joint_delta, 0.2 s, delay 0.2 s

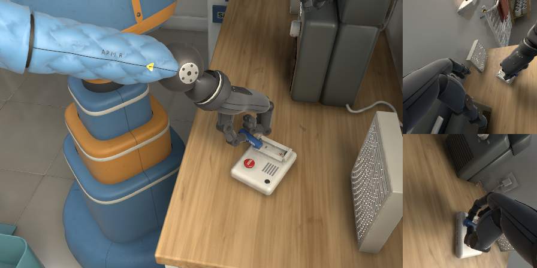R joints 77 8 -112 79 59 -23 5, 479 96 50, 23 3 -97, 13 99 6, 1, tips 16 33 107, 25 56 109, 6 45 64, -13 42 57. L joints 31 37 -20 144 34 -115 46, 394 233 267, 0 0 -100, -100 0 0, 96, tips 17 13 122, 29 -106 123, 6 -107 125, -18 -107 121. Torso joints 430. Camera 834 -237 562, -59 38 -72, 56 83 -3

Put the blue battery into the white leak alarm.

R502437497360899510070499t502510496i499489493m500500500r500499500
